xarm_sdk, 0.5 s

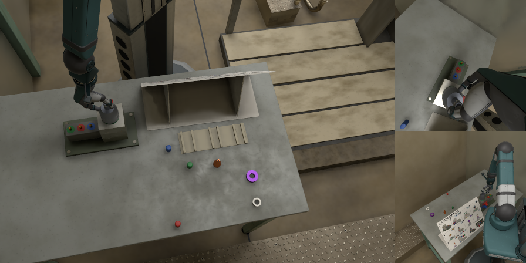R 168 -439 205, 50 32 -81, -66 -47 -59, 28, tips 15 18 124, 15 78 125, 7 44 66. Base. Camera 647 -678 1296, -18 32 -93, 75 65 8
arm.set_servo_cartesian([167.7, -439.1, 205.1, -143.6, -1.3, -55.7])
arm.set_gripper_position(244)
arm.move_thumb(15.5, 18.0, 123.7)
arm.move_index(14.8, 77.7, 125.2)
arm.move_middle(6.6, 43.5, 66.1)
base.move(0.0, 0.0, 0.0)

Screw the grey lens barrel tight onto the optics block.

arm.set_servo_cartesian([167.0, -426.3, 204.1, -142.8, -0.2, -114.8])
arm.set_gripper_position(119)
arm.move_thumb(16.3, 37.5, 119.7)
arm.move_index(17.3, 54.2, 120.2)
arm.move_middle(6.6, 44.6, 63.0)
base.move(-0.1, 0.0, 0.0)
